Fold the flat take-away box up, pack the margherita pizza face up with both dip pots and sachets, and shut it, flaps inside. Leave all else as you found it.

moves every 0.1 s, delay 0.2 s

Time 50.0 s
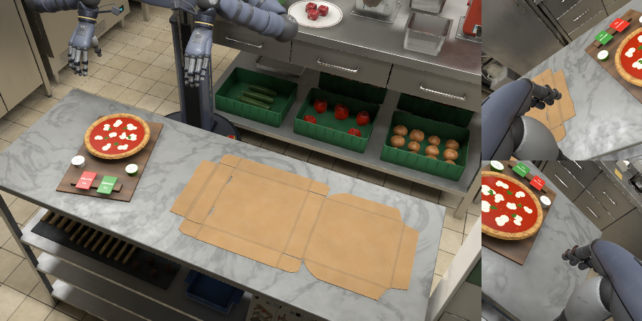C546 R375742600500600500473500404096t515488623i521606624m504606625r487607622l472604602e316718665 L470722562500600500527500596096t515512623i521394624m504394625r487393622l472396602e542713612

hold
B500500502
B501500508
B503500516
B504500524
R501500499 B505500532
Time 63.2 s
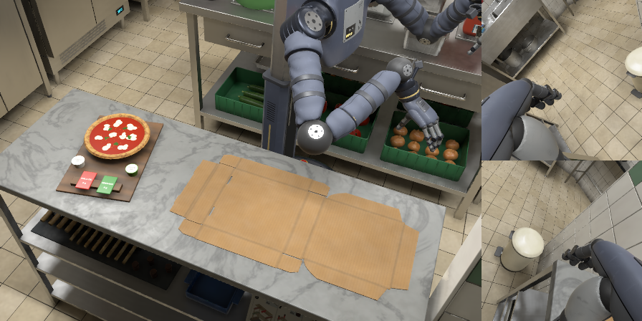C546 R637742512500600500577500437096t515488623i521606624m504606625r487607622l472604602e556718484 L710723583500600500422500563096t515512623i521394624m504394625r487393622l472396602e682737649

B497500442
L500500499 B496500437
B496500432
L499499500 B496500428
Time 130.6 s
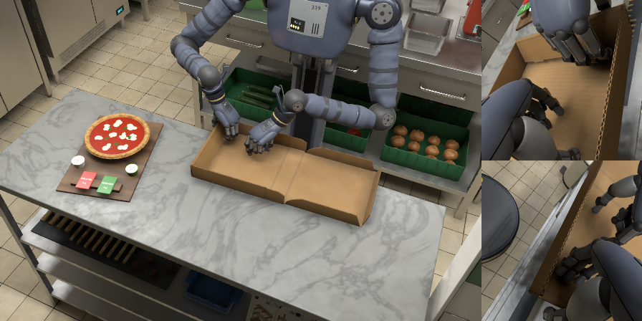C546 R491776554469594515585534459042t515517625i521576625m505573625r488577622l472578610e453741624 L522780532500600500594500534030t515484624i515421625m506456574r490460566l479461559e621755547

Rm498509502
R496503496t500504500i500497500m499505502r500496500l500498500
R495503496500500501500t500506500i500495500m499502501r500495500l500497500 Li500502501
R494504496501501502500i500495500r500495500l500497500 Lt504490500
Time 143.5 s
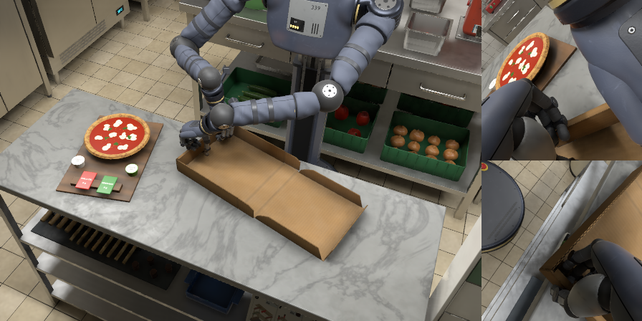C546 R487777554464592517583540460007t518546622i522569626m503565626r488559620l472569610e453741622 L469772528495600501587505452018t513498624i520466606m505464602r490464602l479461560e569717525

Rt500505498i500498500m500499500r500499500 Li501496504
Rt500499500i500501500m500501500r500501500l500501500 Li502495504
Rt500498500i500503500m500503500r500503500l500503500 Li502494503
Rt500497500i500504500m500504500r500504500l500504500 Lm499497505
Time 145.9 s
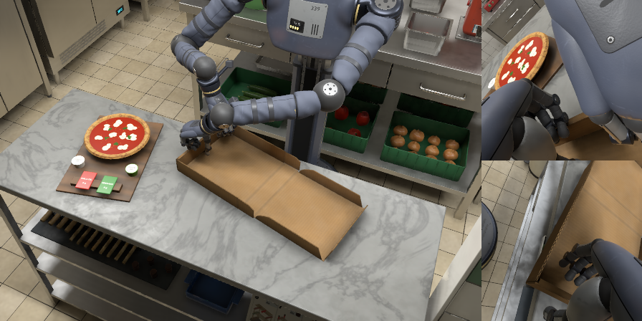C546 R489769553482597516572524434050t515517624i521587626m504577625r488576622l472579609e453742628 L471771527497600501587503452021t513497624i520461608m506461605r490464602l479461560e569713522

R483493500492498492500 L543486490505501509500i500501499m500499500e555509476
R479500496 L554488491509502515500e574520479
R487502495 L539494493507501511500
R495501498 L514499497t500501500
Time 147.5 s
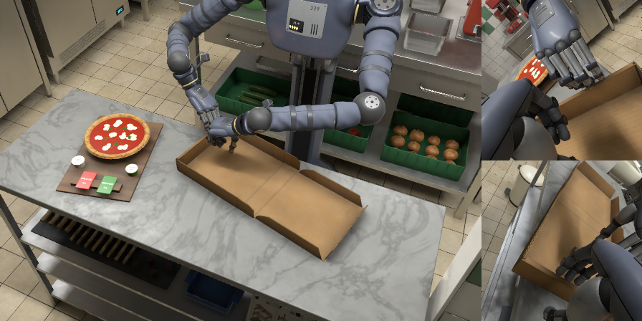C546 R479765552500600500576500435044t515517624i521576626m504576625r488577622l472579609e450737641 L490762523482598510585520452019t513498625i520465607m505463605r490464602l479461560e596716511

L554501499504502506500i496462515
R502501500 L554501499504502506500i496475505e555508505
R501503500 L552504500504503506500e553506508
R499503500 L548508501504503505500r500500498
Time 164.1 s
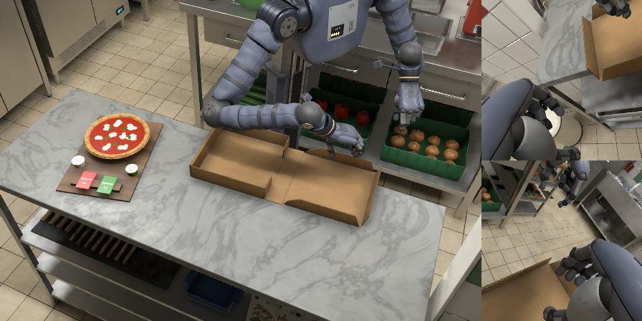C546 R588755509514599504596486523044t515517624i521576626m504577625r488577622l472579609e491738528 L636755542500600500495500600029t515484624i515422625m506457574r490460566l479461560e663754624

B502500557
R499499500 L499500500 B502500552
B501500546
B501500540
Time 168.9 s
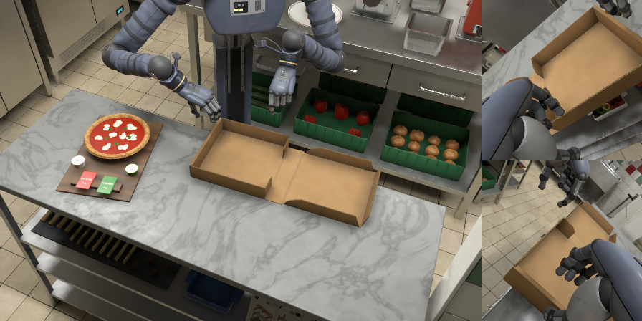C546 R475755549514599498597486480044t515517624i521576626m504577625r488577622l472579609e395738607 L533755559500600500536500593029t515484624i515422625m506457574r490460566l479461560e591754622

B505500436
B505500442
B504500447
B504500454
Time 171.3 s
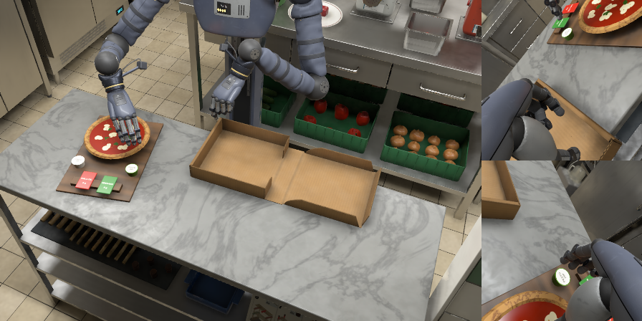C546 R420756526505600495537493407088t515495624i521598626m504598625r487598622l473597606e393741622 L492755551500600500570500571029t515484624i515422625m506457574r490460566l479461560e571754586

R481503446502523502500
R482506449502523502500
R485519459501518501500
R490530471501513501500
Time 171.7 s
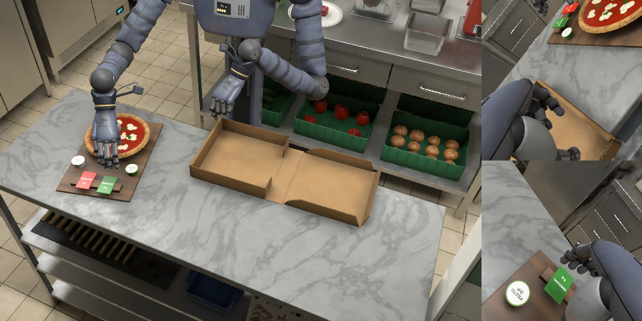C546 R411758503502600498502498400088t515495624i521598626m504598625r487598622l473596606e401736602 L492755551500600500570500571029t515484624i515422625m506457574r490460566l479461560e571754586

R495523486500507501500
R498508496
hold
hold
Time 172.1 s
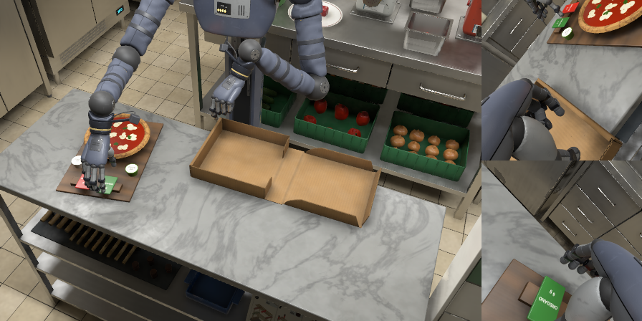C546 R406767490501600501482501402088t515495624i521598626m504599625r487599622l473596606e409733592 L492755551500600500570500571029t515484624i515422625m506457574r490460566l479461560e571754586

R500509503
R499519504
R499522503
R499520502
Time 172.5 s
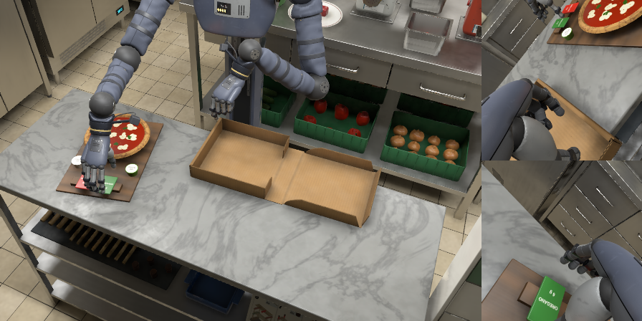C546 R406769490500600500482500402088t515495624i521598626m504599625r487599622l473596606e409734593 L492755551500600500570500571029t515484624i515422625m506457574r490460566l479461560e571754586

R500512501
R501504500
hold
hold
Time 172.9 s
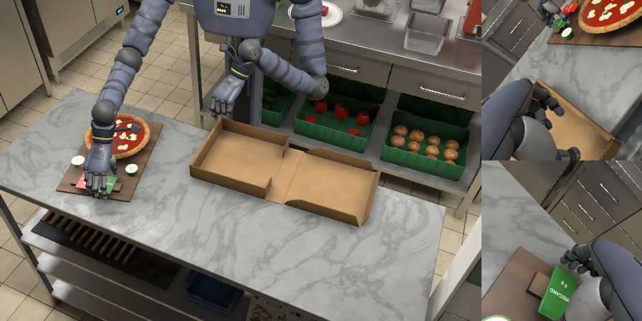C546 R405777491500600500482500402088t515495624i521598626m504599625r487599622l473596606e410736594 L492755551500600500570500571029t515484624i515422625m506457574r490460566l479461560e571754586

hold
hold
hold
R500499500
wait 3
Rt500509500i500492500m500492500r500493500l500492503
Rt500513500i500489500m500488500r500489500l500488503
Rt500512500i500489500m500488500r500489500l500488502
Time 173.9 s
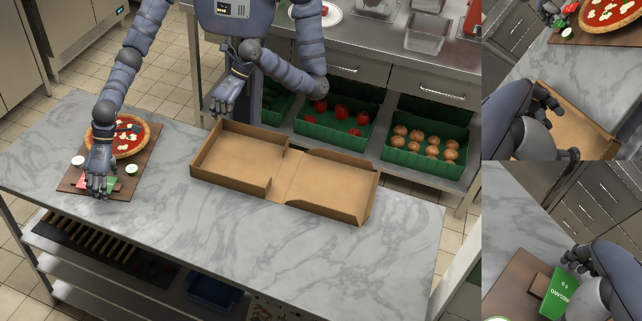C546 R406777491500600500482500402088t515495624i521598626m504599625r487599622l473596606e410736594 L492755551500600500570500571029t515484624i515422625m506457574r490460566l479461560e571754586

Rt500511500i500489500m500488500r500489500l499498500
Rt500502500i500501500m500501500r500496500l499503498
Rt500507500i499500500m500501499r500500499l499504499
R500498500t500509500i500501500r500500499
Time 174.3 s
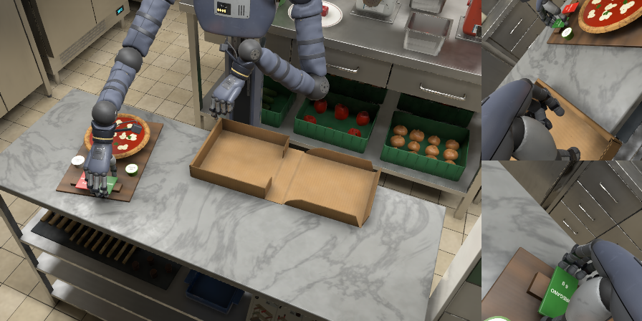C546 R406777491500600500482500402067t515506624i521587626m504587626r488587622l473582610e410736594 L492755551500600500570500571029t515484624i515422625m506457574r490460566l479461560e571754586

R500495500t499509500i500497500m501498500r500500499l500499500
R500481504i501495500m501496500r500499500
R500459510500501500500t499507500i500495500
R499456526500502500500r500498501
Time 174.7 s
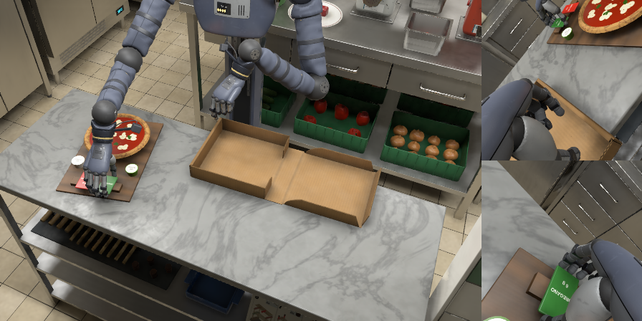C546 R406776491500600500482500402067t516507624i521589626m504589625r487588621l472586609e410736594 L492755551500600500570500571029t515484624i515422625m506457574r490460566l479461560e571754586

R499473547500502500500m500497500
R499490561501503500500
R499497565501504500500
R499500566501504500500
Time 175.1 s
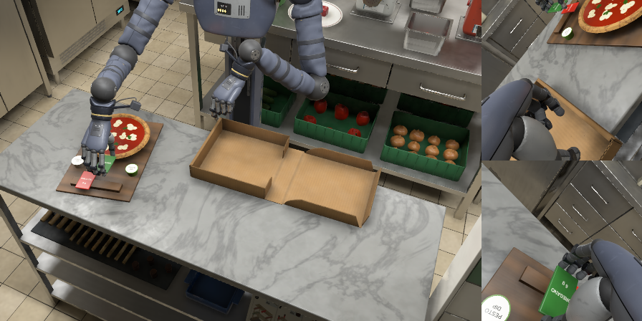C546 R405761502500600499480499402066t515507624i521588625m504588625r487587622l472585609e403738602 L492755551500600500571500571029t515484624i515422625m506457574r490460566l479461560e571754586

R499500566501503499500
R499508560501503499500
R500524549501503500500
R500529532
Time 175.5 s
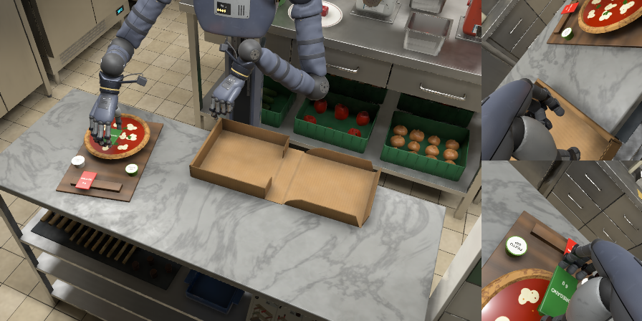C546 R405760531500600499474499403066t515507624i521588625m504588625r487587622l472585609e396745626 L492755551500600500571500571029t515484624i515422625m506457574r490460566l479461560e571754586

R500521513
R500511502
hold
hold
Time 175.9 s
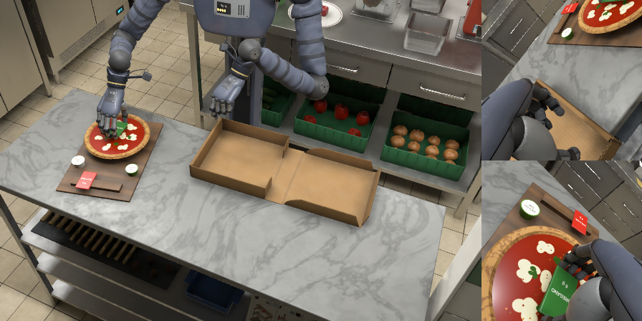C546 R405769546500600500472500404066t515507624i521588625m504588625r487587622l472585609e395747643 L492755551500600500570500571029t515484624i515422625m506457574r490460566l479461560e571754586

hold
R500499500
R500498500
R500496500
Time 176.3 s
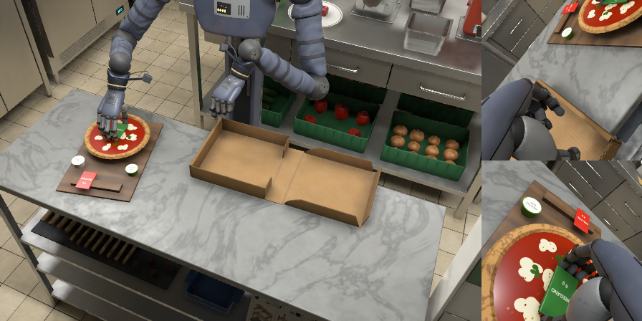C546 R405770546500600500472500404066t515507624i521588625m504588625r487587622l472585609e395747644 L492755551500600500570500571029t515484624i515422625m506457574r490460566l479461560e571754586

R501492498
R505478488500501500500
R510467475500502500500
R517475459500504500500
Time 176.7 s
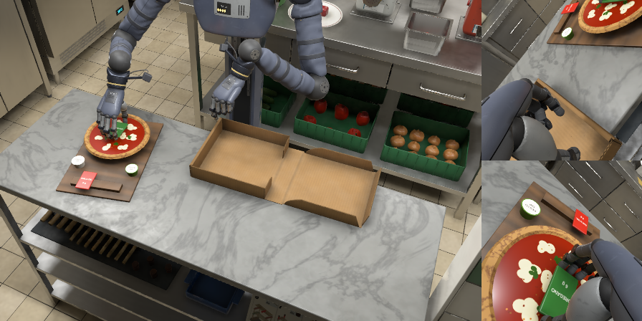C546 R405768545500600500472500404066t515507624i521588625m504588625r487587622l472585609e395747643 L492755551500600500570500571029t515484624i515422625m506457574r490460566l479461560e571754586

R523490448500505500500
R525497443500505500500
R523502445500504500500
R519517455499504500500
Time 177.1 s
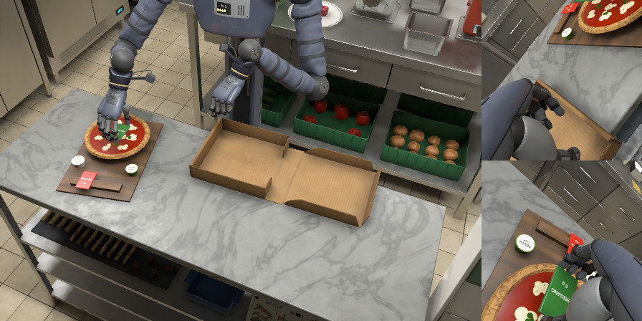C546 R412759529500600500467500406066t515507624i521588625m504588625r487587622l472585609e400746621 L492755551500600500570500571029t515484624i515422625m506457574r490460566l479461560e571754586

R514529467499503500500
R508522483
R502508495
hold
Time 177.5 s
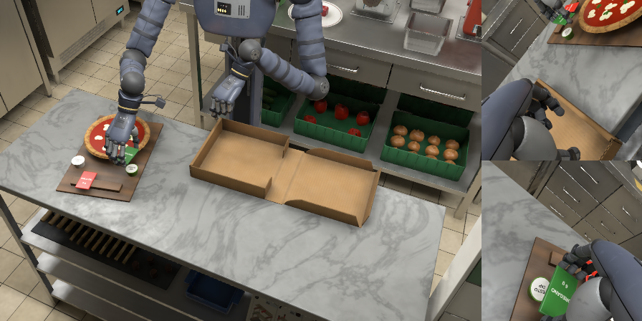C546 R420765509500600501461501408066t515507624i521588625m504588625r487587622l472585609e411744604 L492755551500600500570500571029t515484624i515422625m506457574r490460566l479461560e571754586

hold
hold
hold
R500510499
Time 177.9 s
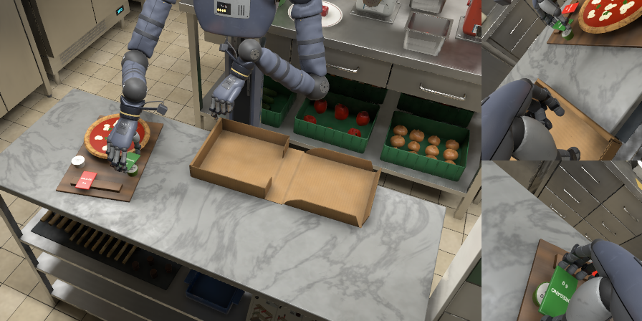C546 R421767507500600500461500408066t515507624i521588625m504588625r487587622l472585609e412745604 L492755551500600500570500571029t515484624i515422625m506457574r490460566l479461560e571754586

R500520499t500507500m499497500r501500500
R500523499
R500521500
R500513500
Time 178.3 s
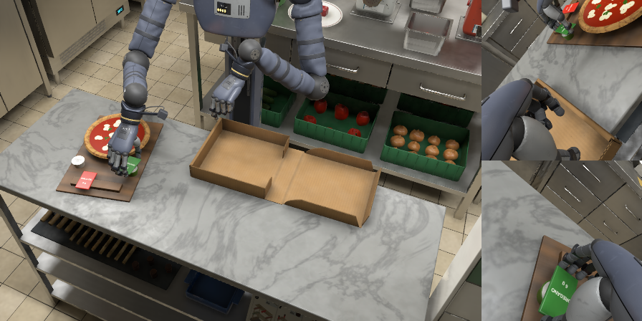C546 R421772507500600500461500408066t515507624i521588625m504588626r488587622l472585609e413746605 L492755551500600500570500571029t515484624i515422625m506457574r490460566l479461560e571754586

Rt500508500l500499500
R500500500i501495500m501498500r499499500l500498500
Rt500505500i501496500r499500500l500498500
Ri500495500
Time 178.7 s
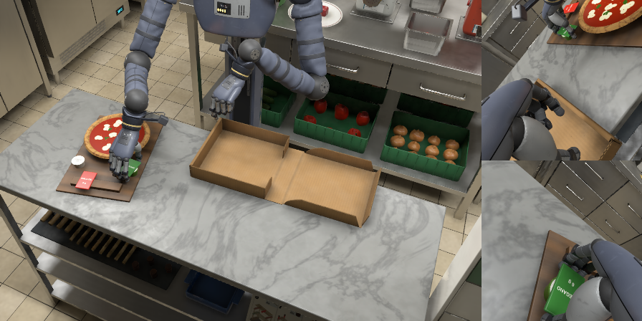C546 R421777507500600500461500408062t515509624i521587625m503586625r488588622l472584609e414747606 L492755551500600500570500571029t515484624i515422625m506457574r490460566l479461560e571754586

Rt501506500r500499500
Rt501507500i499495500m500498500l500499500
R500497500
R500490501i500494500
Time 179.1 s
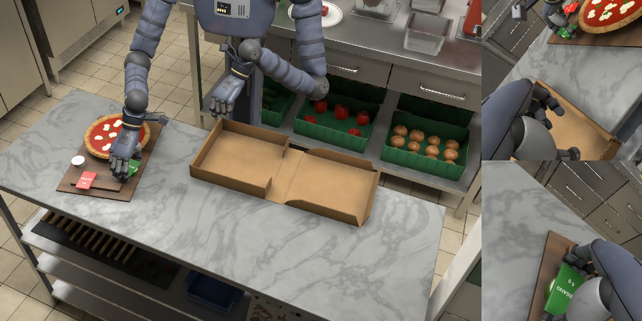C546 R421777507500600500461500408061t515509624i521587625m504584626r487587622l472583609e414747606 L492755551500600500570500571029t515484624i515422625m506457574r490460566l479461560e571754586

R499471503
R499456509e489492495
R497463527e484498510
R495479545e482506529
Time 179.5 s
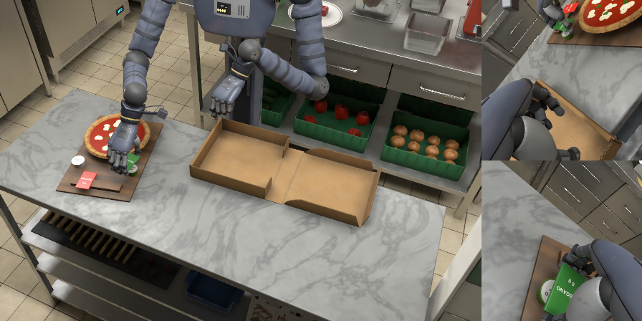C546 R421768508500600500461500408060t515509624i521586625m504583626r487587622l472582609e413746605 L492755551500600500570500571029t515484624i515422625m506457574r490460566l479461560e571754586

R494491555e482510540
R493500556e483510545
R495514548
R496524536
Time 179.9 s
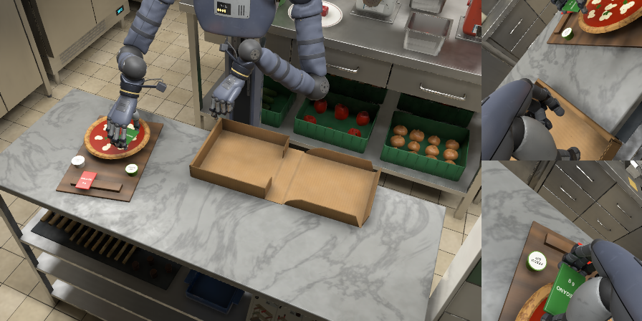C546 R419760527500600499461499408060t515509624i521586625m504583626r487587622l472582609e405747616 L492755551500600500571500571029t515484624i515422625m506457574r490460566l479461560e571754586

R498522520
R499514507
R500507501
hold
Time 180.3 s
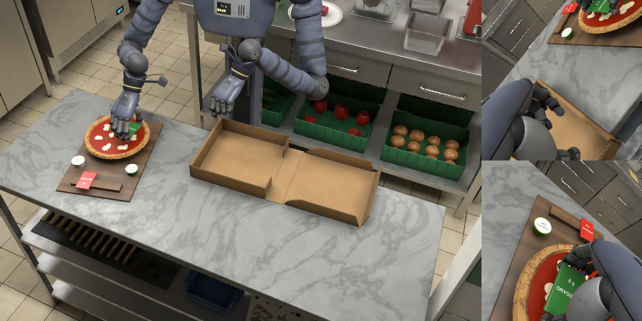C546 R417768541500600500461500408060t515509624i521586625m504583626r487587622l472582609e402751633 L492755551500600500570500571029t515484624i515422625m506457574r490460566l479461560e571754586

hold
R500500500
R498500501
R488500505500497500500
R477499509500494500500
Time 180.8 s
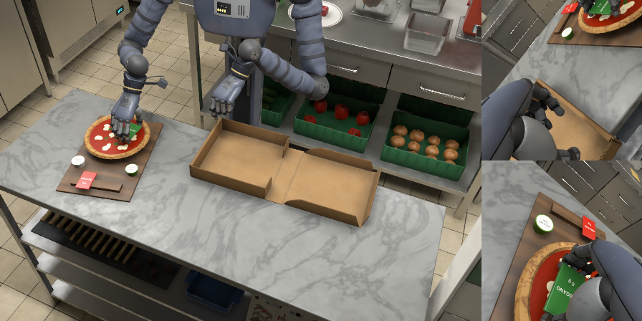C546 R417769541500600500461500408060t515509624i521586625m504583626r487587622l472582609e402751634 L492755551500600500570500571029t515484624i515422625m506457574r490460566l479461560e571754586

R472498511500493500500
R474499512500493500500
R484503507
R495506502
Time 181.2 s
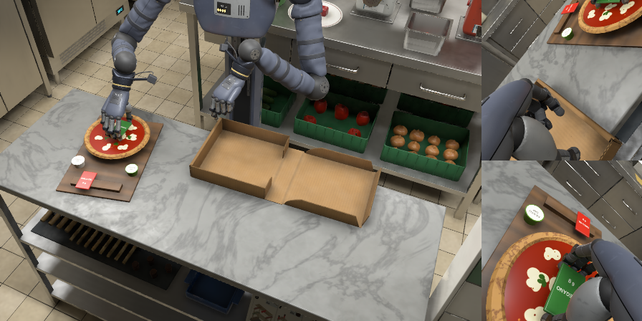C546 R407768545500600500469500405060t515509624i521586625m504583626r487587622l472582609e396748640 L492755551500600500571500571029t515484624i515422625m506457574r490460566l479461560e571754586

R500505500500500500500
hold
hold
hold
